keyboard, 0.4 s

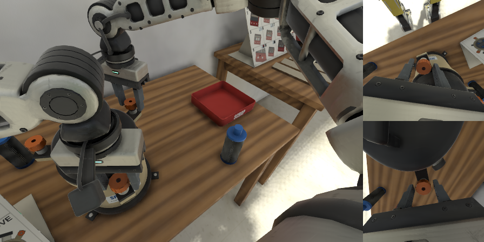R -138 309 380, 0 100 0, -92 0 39, 48. L -113 309 152, -1 100 0, -100 -1 -2, 48. Base. Camera 508, 0 70 71, 100 0 0

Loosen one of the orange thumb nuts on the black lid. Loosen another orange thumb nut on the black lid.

R> f1 e39 L> e39
